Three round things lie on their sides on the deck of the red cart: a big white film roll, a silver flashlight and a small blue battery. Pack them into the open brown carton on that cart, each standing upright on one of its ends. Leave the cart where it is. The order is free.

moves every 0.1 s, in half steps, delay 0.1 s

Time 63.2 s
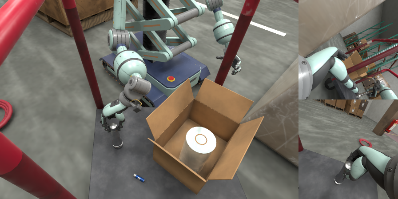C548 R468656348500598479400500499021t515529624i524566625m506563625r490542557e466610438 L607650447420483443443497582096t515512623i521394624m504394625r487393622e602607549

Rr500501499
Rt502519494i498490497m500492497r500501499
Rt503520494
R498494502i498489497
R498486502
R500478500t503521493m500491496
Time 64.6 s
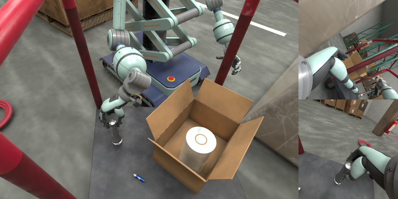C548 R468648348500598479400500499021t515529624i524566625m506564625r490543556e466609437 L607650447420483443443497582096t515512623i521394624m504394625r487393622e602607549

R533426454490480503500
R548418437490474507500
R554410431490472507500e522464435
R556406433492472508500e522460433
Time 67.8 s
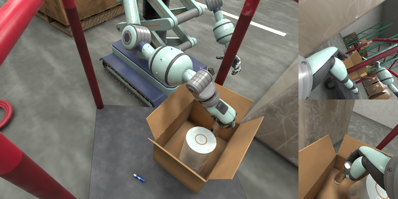C548 R570642347514597519580500440021t515529624i524566625m506563625r490543556e488592413 L607650447420483443443497582096t515512623i521394624m504394625r487393622e602607549

R498520504
R498504502
hold
R498494502
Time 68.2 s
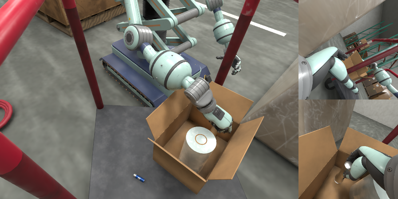C548 R570648347514597519580500440021t515529624i524566625m506563625r490543556e489593414 L608650447420483443443497582096t515512623i521394624m504394625r487393622e602607549

hold
hold
R498494502
hold
R498494502
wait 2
R496506504
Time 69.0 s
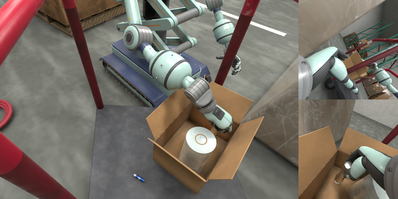C548 R570648347514597519580500440021t515529624i524566625m506563625r490543556e489593414 L607650447420483443443497582096t515512623i521394624m504394625r487393622e602607549

R494516504
R496520504
R496516502
R496510502
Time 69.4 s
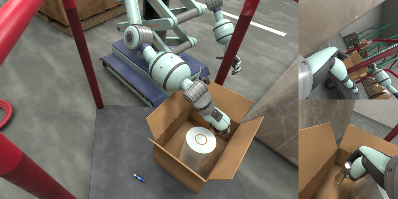C548 R569652347514597519580500440021t515529624i524566625m506564625r490543556e490593415 L607650447420483443443497582096t515512623i521394624m504394625r487393622e602607549

R496508502
hold
R498502504
hold
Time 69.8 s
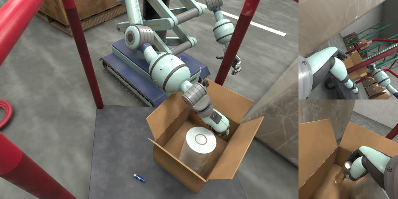C548 R569653347514597519580500440021t516529624i524566625m506563625r490543556e490593414 L607650448420483443443497582096t515512623i521394624m504394625r487393622e602607549

Rt503521493i498487496m500492497
Rt502516495i498491497m500494498
Rt501505498i499497499m500498499
R496502506t499500500i500501500m500501500
Rt500499500
Ri500501500m500501500
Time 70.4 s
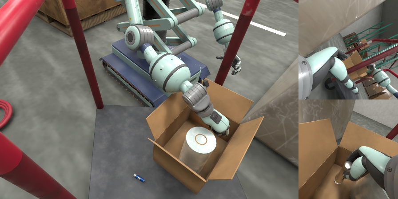C548 R569654347514597519580500440024t516527624i524567625m506564625r490543556e490593415 L607650447420483443443497582096t515512623i521394624m504394625r487393622e602607549

Rt500499500i500501500m500501500
Rt500498500i500503500m500503500
Rt499493500i500506500m500507500r500499503
Rt499490500i500509500m500510501r500499505
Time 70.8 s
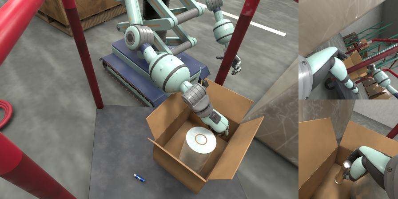C548 R569654347514597519580500440027t516526624i524569625m506565625r490543556e490593415 L607650447420483443443497582096t515512623i521394624m504394625r487393622e602607549

Rt500489500i500510500m500512501r500499505
Rm500509500r500499506
Rt500496500r500499505
Rm500502500r500499504
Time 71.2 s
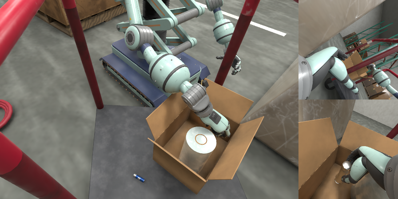C548 R569654347514597519580500440049t515515624i524580625m506578625r490541561e490593415 L607650447420483443443497582096t515512623i521394624m504394625r487393622e602607549

hold
R500494502r500499501
R498478500
R498458498
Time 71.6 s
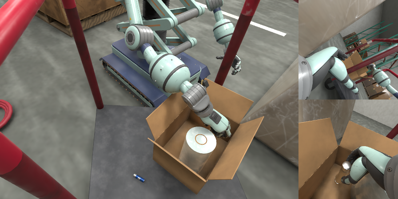C548 R569652347514597519580500440052t515513624i524581625m506580625r490540566e490593415 L608650447420483443443497582096t515512623i521394624m504394625r487393622e602607549

R494434496498500498500
R492418496496502496500
R482412497487510485500
R470416498477516475500
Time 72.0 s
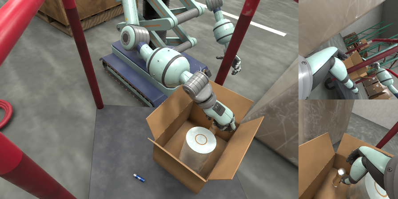C548 R568639346517597516579496439052t515513624i524581625m506580625r490540566e486593414 L608650447420483443443497582096t515512623i521394624m504394625r487393622e602607549

R458430502472522470500
R450446505468528468500
R429454508466530472500
R411456507465532478500
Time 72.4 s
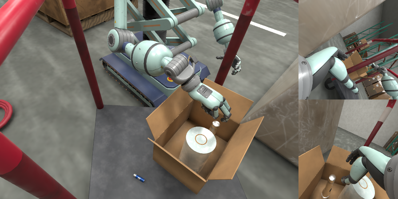C548 R559624345539592490563465430052t515513624i524581625m506580625r490540566e470602424 L607650447420483443443497582096t515512623i521394624m504394625r487393622e602607549

R393456506467534484500
R385458507470534492500
R380462505474536498500
R380468505480536503500
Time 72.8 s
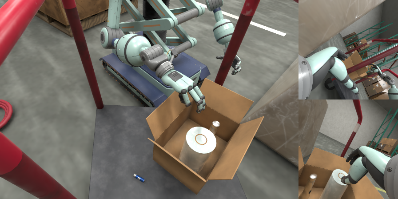C548 R537614345541582459541444428052t515513624i524581625m506580625r490540566e457610443 L607650447420483443443497582096t515512623i521394624m504394625r487393622e602607549

R378478503487538509500
R378490499493540514500
R384512491501540518500e510508529
R389536485509540521500e509504511
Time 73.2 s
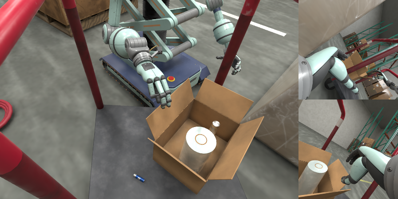C548 R507611344518581444522441423052t515513624i524581625m506580625r490540566e455614460 L607650447420483443443497582096t515512623i521394624m504394625r487393622e602607549

R401562476517536521500
R422584469523530519500e519500475
R440600464527522520500e517496457
R452606461529516520500
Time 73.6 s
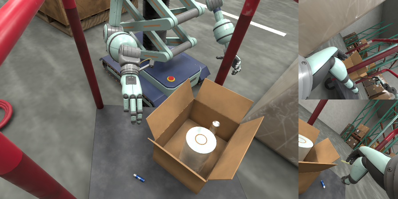C548 R490626339496588453512454412052t515513624i524581625m506580625r490540566e457614459 L607650447420483443443497582096t515512623i521394624m504394625r487393622e602607549

R464612462531508518500
R480612465531498516500
R496610470533490514500
R508606474531484512500
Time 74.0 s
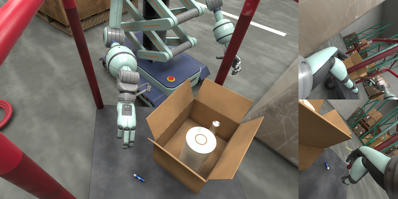C548 R483651331483595475514478404052t515513624i524581625m506580625r490540566e459612447 L607650447420483443443497582096t515512623i521394624m504394625r487393622e602607549

R513590481527480510500
R513572487522482507500
R512554493518484505500
R510544497514486505500
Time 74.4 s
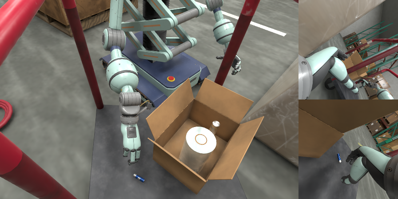C548 R486671328477597493530500404052t515513624i524581625m506580625r490540566e462606431 L607650447420483443443497582096t515512623i521394624m504394625r487393622e602607549

R506524498508490502500
hold
hold
R500498502
